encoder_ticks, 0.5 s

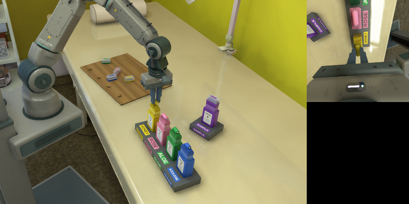R joints 6 32 -59 108 33 58 31, 355 -359 176, 0 0 -100, -94 34 0, 12. Torso joints 514. Base. Camera -377 -1025 886, 59 55 -59, 70 -71 4
2112,2415,1373,3280,2421,2713,2401,12,514,0,0,2048

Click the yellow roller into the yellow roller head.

2129,2433,1395,3290,2442,2688,2385,8,514,0,0,2048
